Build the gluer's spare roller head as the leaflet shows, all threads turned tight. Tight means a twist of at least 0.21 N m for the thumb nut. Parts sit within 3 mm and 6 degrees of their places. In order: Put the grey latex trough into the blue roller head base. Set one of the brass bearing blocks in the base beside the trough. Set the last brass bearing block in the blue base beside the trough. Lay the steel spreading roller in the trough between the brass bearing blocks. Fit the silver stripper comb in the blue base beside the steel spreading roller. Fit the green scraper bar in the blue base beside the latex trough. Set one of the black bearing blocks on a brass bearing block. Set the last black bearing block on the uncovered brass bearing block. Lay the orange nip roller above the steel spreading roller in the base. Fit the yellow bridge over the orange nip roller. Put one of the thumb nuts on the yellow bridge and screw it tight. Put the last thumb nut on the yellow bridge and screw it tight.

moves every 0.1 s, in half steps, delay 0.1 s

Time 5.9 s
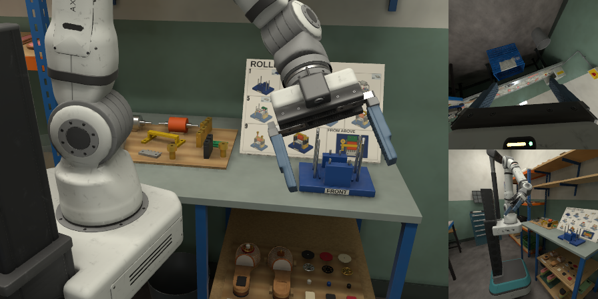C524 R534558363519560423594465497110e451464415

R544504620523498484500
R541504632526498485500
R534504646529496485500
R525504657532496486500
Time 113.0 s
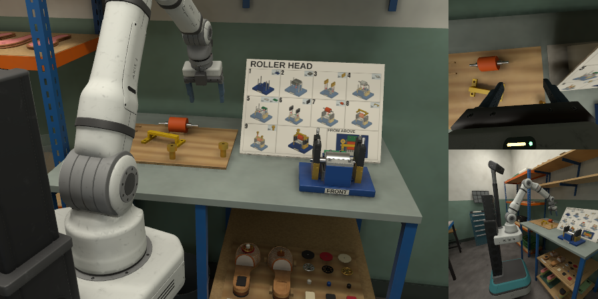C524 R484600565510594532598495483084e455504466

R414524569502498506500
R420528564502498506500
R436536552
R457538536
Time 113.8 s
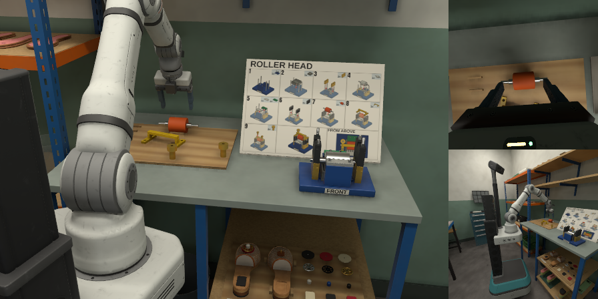C524 R461612585505594534599500485084e448515483

hold
hold
R502518499
R502536499
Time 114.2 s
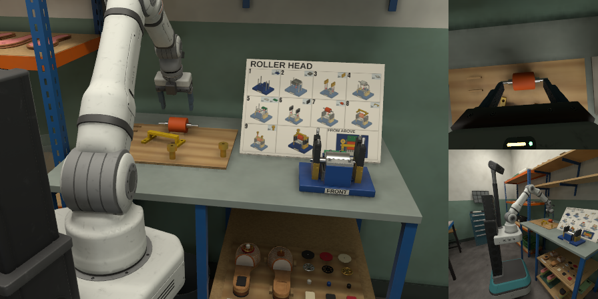C524 R461614585505594534599500485084e449515483

R500544500
R500538500
R499530498
R499522498
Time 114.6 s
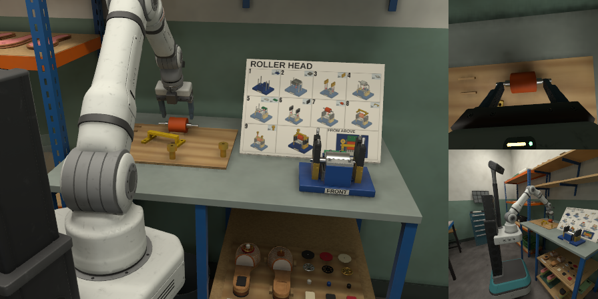C524 R461622585505594534599500485084e449518486

R500512500
hold
hold
R500498500500500500460
R500498500500500500460
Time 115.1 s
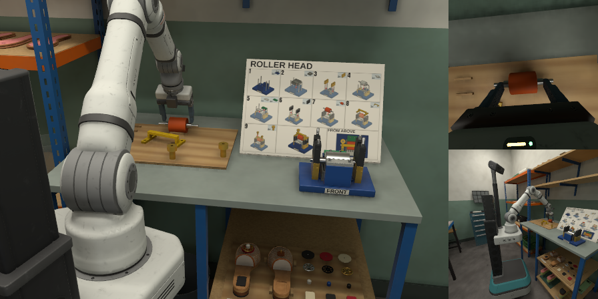C524 R461624585505594534599500485084e449519487

R499500498500500500460
R499500498500500500460
R500500500500500500460
R500498500500500500490
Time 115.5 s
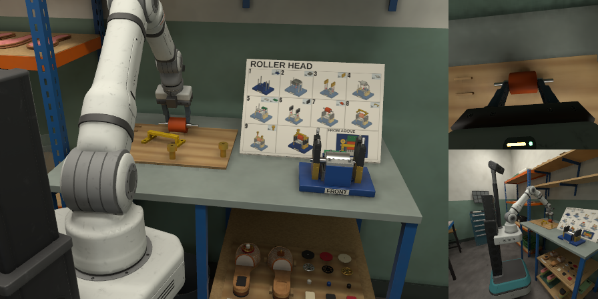C524 R461624585505594534599500485060e449519487

R500498500500500500490
R500498500500500500490
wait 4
R500480500
R500458500
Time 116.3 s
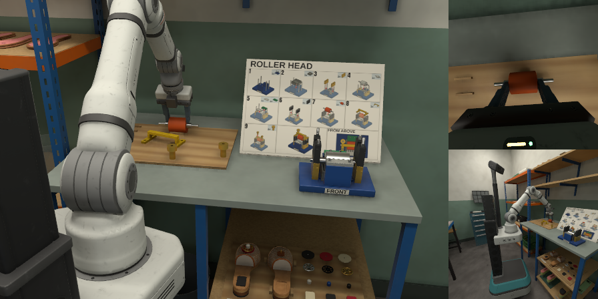C524 R461623585505594534599500485060e449518486

R502426499
R506408495
R525402483502500499500
R546414465500500497500
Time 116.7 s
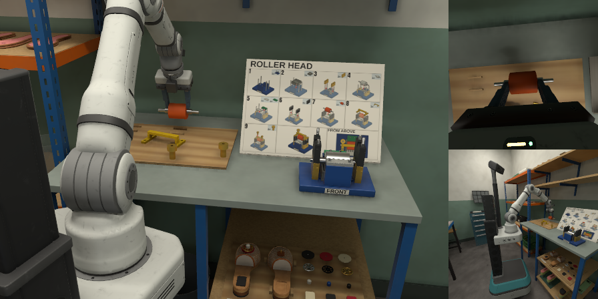C524 R462609584505594534599500485060e449514482

R567438449499502496500
R580456441499502496500
R587468436499502496500
R588468434499500496500
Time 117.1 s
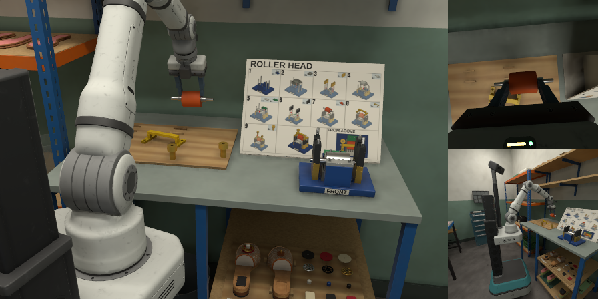C524 R476597573508594534599497484060e452507471

R587468436498500494500
R587470436498502494500
R588474434498502494500
R588474434498502494500
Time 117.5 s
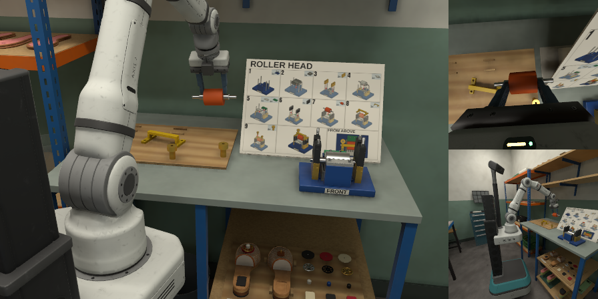C524 R494591560512594532598494483060e457501461

R588476434497502492500
R588478434497502492500
R590480433495502494500
R590480433495502494500
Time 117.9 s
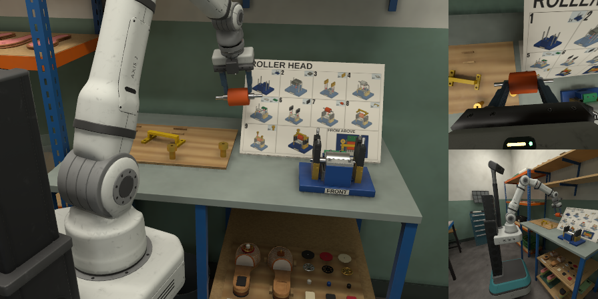C524 R515586544516594530598488482060e462498451

R590482433495502494500
R589482432498500494500
R589484432498500497500
R588488434
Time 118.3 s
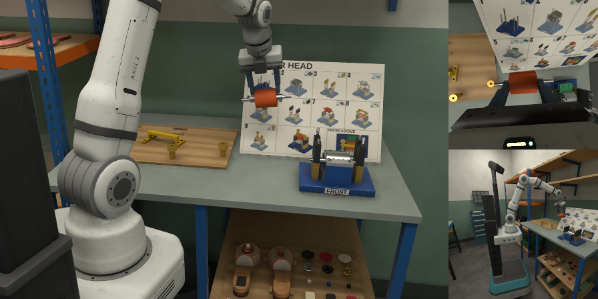C524 R533583530520594527597485482060e466497446

R587492436500500500500
R588494434502500503500
R587496433503500508500
R587498436505498509500
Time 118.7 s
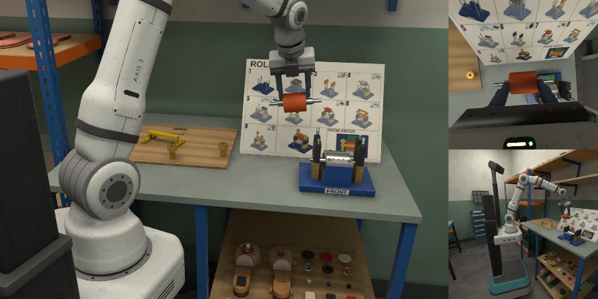C524 R549582518517594528598487482060e471498443

R587502436505498509500
R584504435506498511500
R578512440504498512500
R568524447506500511500
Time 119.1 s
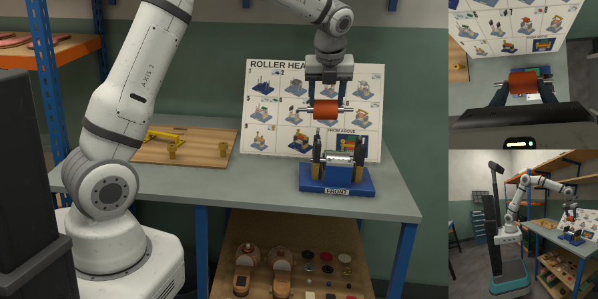C524 R568584503508594532599497484060e485503441

R544544466
R521556484501500502500
R503550498
R497536500
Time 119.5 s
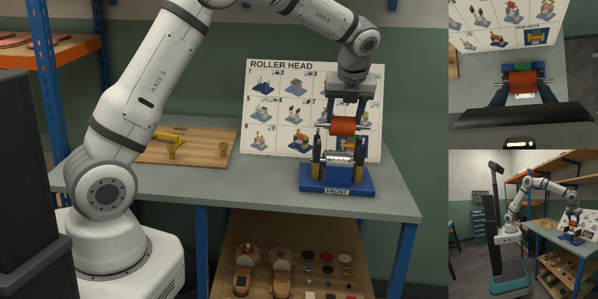C524 R574594498505594533599500484060e492507441

R497516500
hold
hold
hold
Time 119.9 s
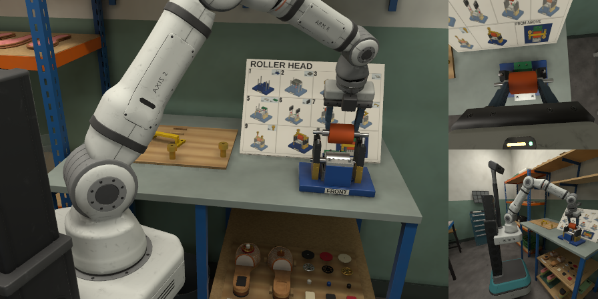C524 R574597498506594533599500484060e493507441

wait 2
R499504498501500502500
R499512498
R499516498
R499516498
R499514498
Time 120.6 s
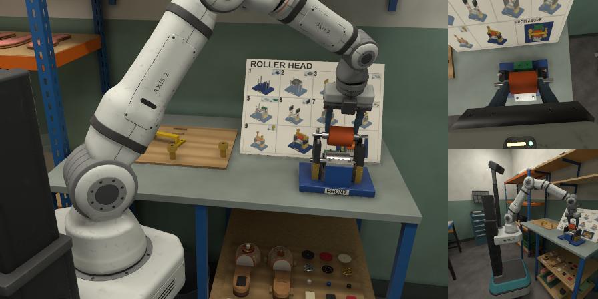C524 R574599498505594533599500484060e493508442

R502514499
R500512500
R499510498
R499506498
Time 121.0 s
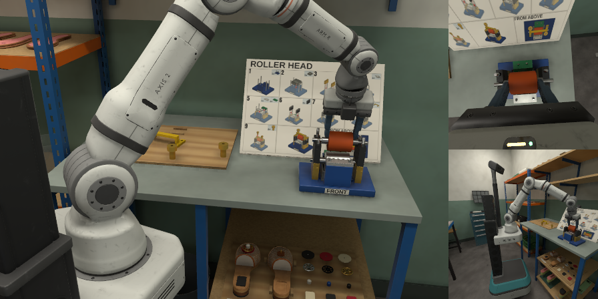C524 R574603498505594533599500484060e495508442

hold
hold
R500500500500500500510
R500500500500500500506
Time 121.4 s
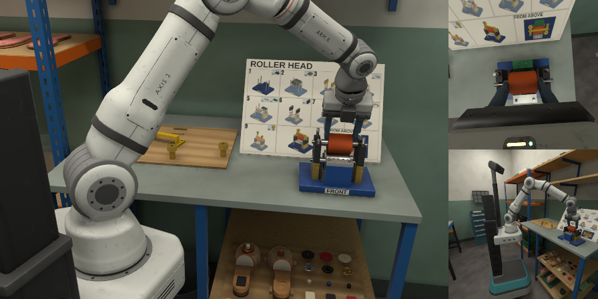C524 R574603498505594533599500484060e495509442

hold
hold
R498496501
R498478501
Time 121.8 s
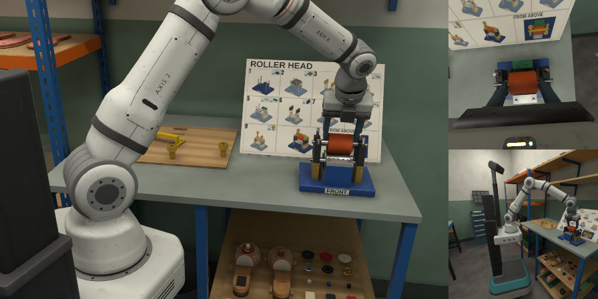C524 R574603498505594533599500484066e495509442

R496456501
R485438507498496497500
R468438517497490492476
R439462532493482485500
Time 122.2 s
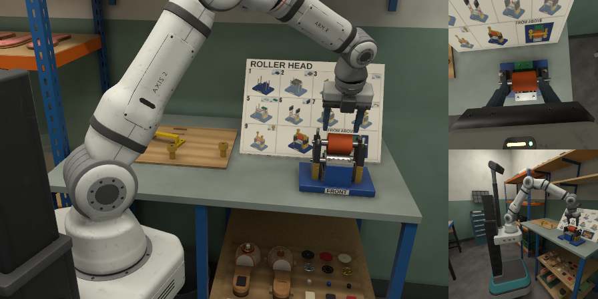C524 R573596498506594533599499485066e492506441

R416494542491478479500
R404510549490474477500
R405512550489472479500
R404512549491472482500
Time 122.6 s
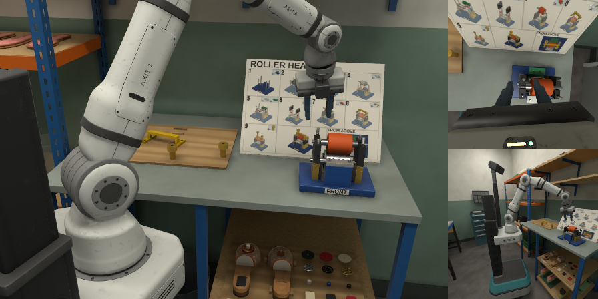C524 R557592507514595529599486500042e479500442

R402512550491472485500
R402512550493472488500
R403512552494472489500
R402512550495472494500
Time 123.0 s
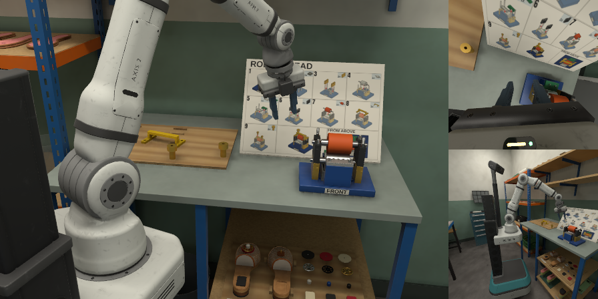C524 R538595518520595526594475521042e468497443

R401510551496470495500
R399510553498470497500
R399512553499470498500
R398512551498470501500
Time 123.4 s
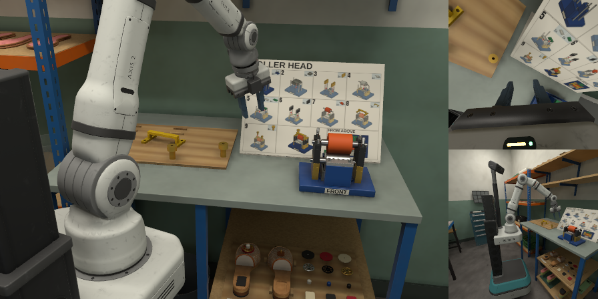C524 R515597530518595527585471543042e460496446

R401514551497468502500
R399514553496468505500
R398516551496468508500
R397518549494468512500
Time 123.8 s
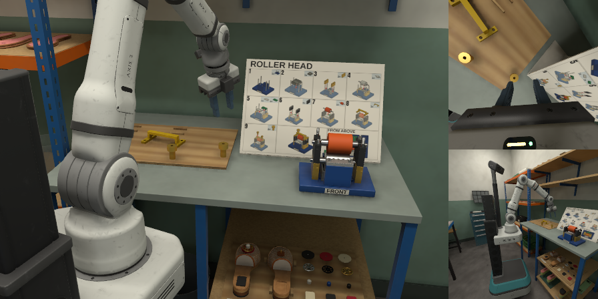C524 R496600540511595528576473560042e457497450

R397522549492468516500
R397524549491468522500
R395524548491466525500
R397524547492466526500
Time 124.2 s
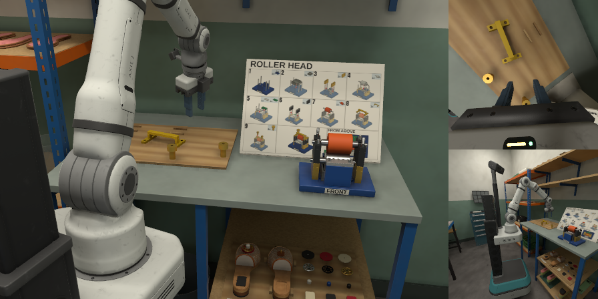C524 R475604550495597524562484577042e454500459

R400526544495468526500
R418532538496474524500
R440538526499482518500
R468538514499490511500
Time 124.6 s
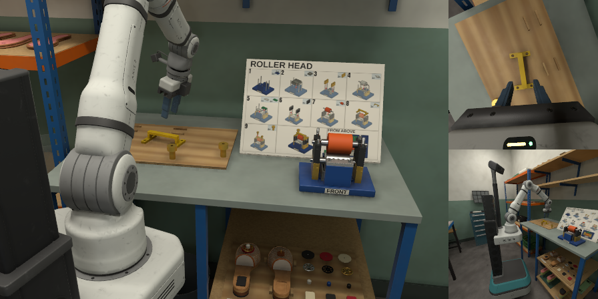C524 R454611560473595515544498590042e453508474

R488528504
R498514501
hold
hold
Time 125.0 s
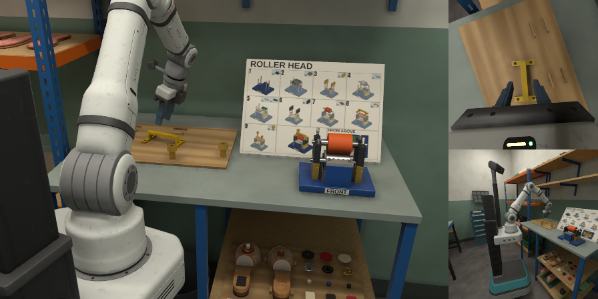C524 R451616561469594514541500591042e453510477

hold
R501518502
R501538502
R501546502501500502500
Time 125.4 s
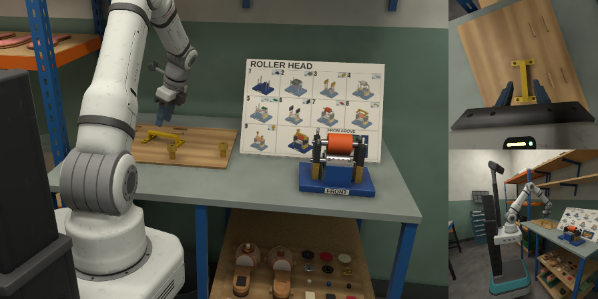C524 R451620562469594514541500591042e454512478

R500540500
R500530500
R499524498
R500514500
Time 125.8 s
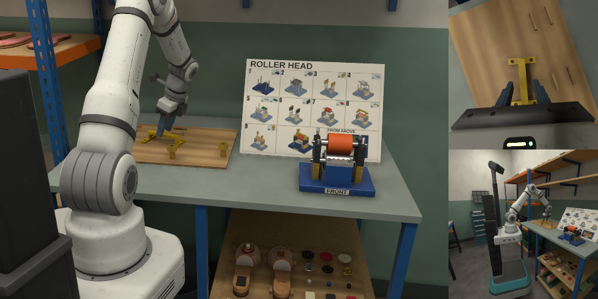C524 R451626562468594515541500591042e454514481

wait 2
R500498500500500500460
R500498500500500500460
R500498500500500500460
R499500498500500500460
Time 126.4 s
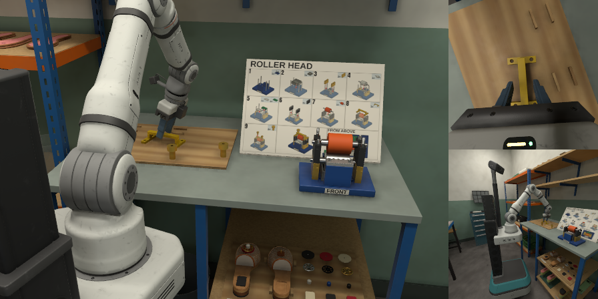C524 R451627562468594515541500591035e455515482

hold
hold
hold
hold
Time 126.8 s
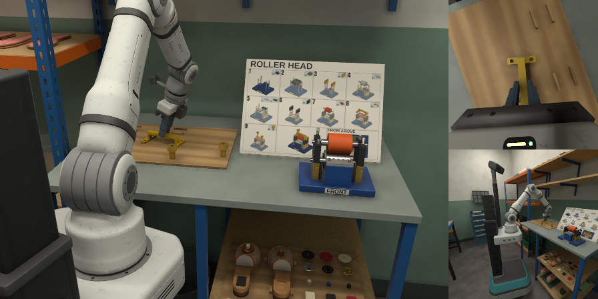C524 R451627562468594515541500591015e454515482

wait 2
R500480500
R500456500
R502424499
R508408497500504497500
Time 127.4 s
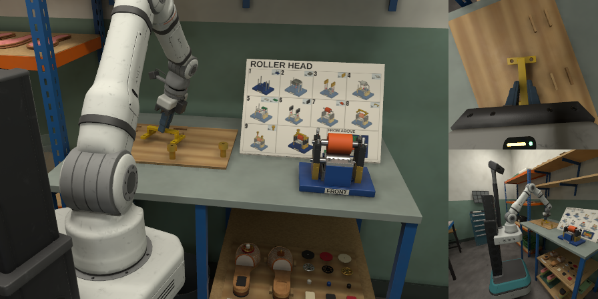C524 R451622562468594515541499591015e454513480

R529408488500518493500
R553420477497534490500
R574444468497548487500
R583462464498554484500
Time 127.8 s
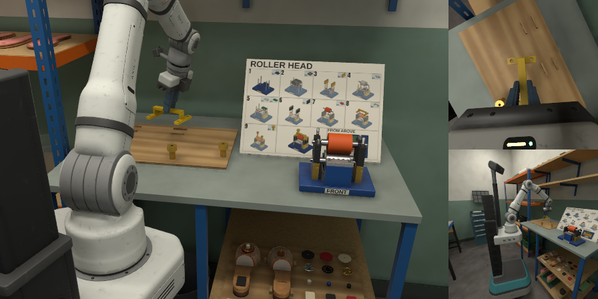C524 R458604558476595518556498583015e453505469

R585472462501556484500
R586472461503558485500
R588474460506558488500
R588474460507558492500
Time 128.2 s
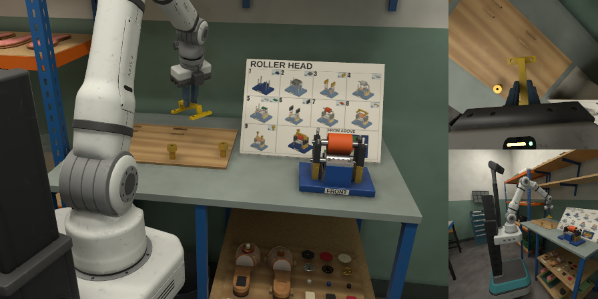C524 R478597549498596526586489550015e454498455

R589476459506560495500
R589476459506560498500
R588476457507560502500
R591478458506560505500
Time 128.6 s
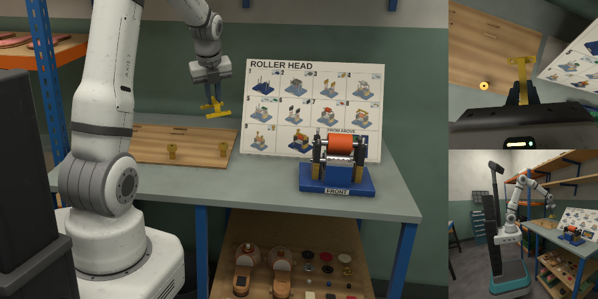C524 R497592540511595529599486509015e456495447

R591480455506560508500
R591482455506560508500
R589482454506560508500
R589484454507558510500
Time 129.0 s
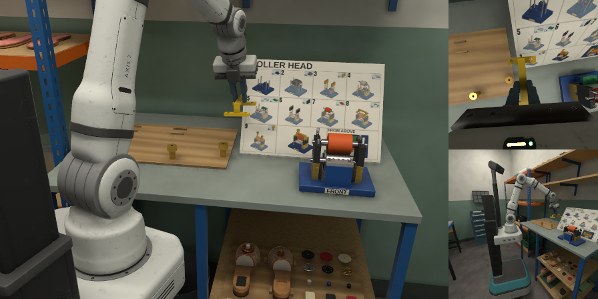C524 R515589531517595528594493466015e459495444

R590486453507558510500
R590488453505560509500
R589490454503560508500
R589492454502560506500
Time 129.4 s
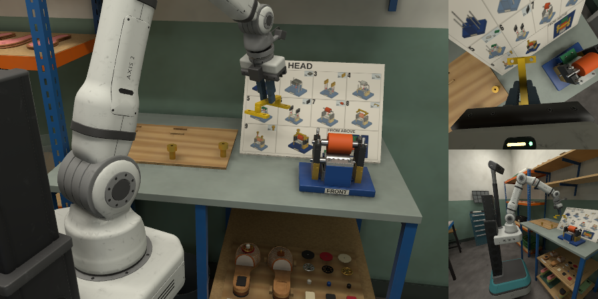C524 R532586522521595524575500434015e463495442

R589494452501560504500
R587498453500560503500
R586500454498558501500
R586502454496558498500
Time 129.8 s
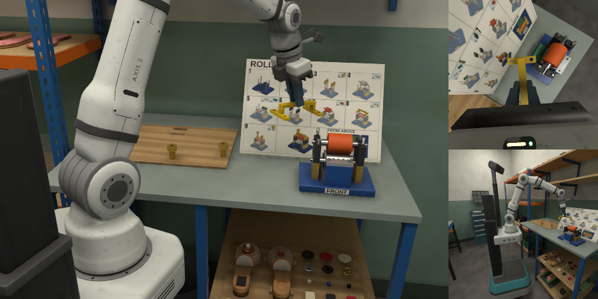C524 R552586511527595513536502407015e472498444

R587502453496558495500
R583504454498558494500
R573508457500552493500
R560514466500542493500
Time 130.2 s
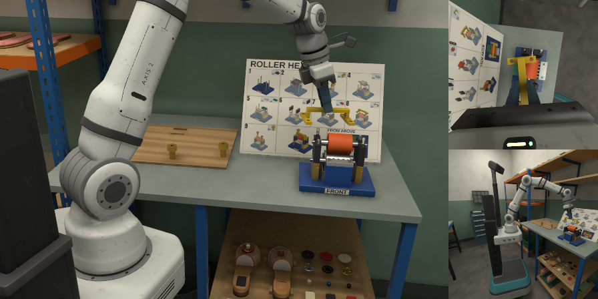C524 R569587501532595499496500400015e480502447

R537520479499526496500
R518524491
R503516498499502498500
hold
